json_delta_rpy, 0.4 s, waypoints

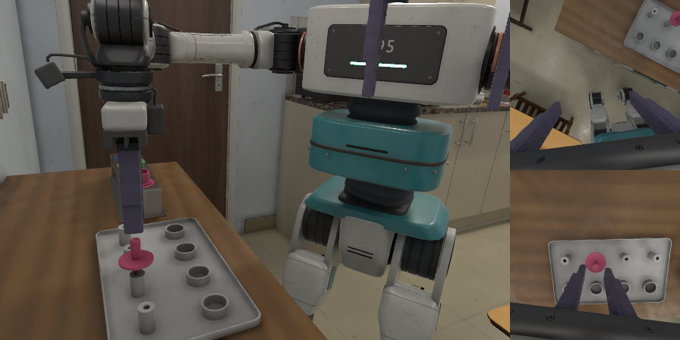R 532 -215 134, 0 0 -100, -69 -73 0, 34. L 355 112 327, 0 0 -100, 0 -100 0, 128. Base. Camera 848 163 367, -82 -48 -32, -52 85 5

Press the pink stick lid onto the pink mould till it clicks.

{"right": {"position": {"x": -0.4, "y": -2.4, "z": -28.2}, "rotation": {"roll": 0.2, "pitch": -0.1, "yaw": 0.4}}, "left": {"position": {"x": 0.3, "y": -0.2, "z": 0.4}}, "base": {"forward": 0.1, "left": 0.0, "turn_left": 0.0}}
